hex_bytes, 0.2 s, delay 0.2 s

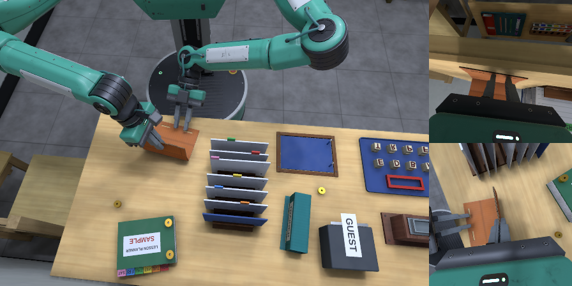R -169 680 306, 34 93 -17, -28 -7 -96, 2. L -122 750 404, -21 61 -76, 96 0 -27, 22. Base. Camera 768, -2 91 41, 100 2 0

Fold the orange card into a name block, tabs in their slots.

8007D781A664814760FFF8018047FF800800800CCE800800800
